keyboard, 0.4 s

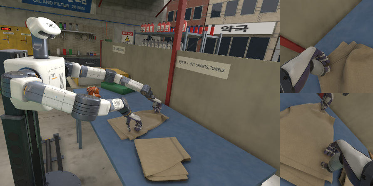R -3 551 936, 1 100 -3, 83 1 56, 31, tips 15 23 124, 21 70 125, 4 70 126, -12 71 122, -28 72 109. L 189 553 1261, 5 100 2, -92 6 -38, 9, tips 15 -35 124, 21 -59 126, 4 -59 125, -13 -60 122, -28 -62 109. Base. Camera 580, 2 30 95, 100 -8 0

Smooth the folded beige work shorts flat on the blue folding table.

R> d1 f4 s1 x1 L> d1 f4
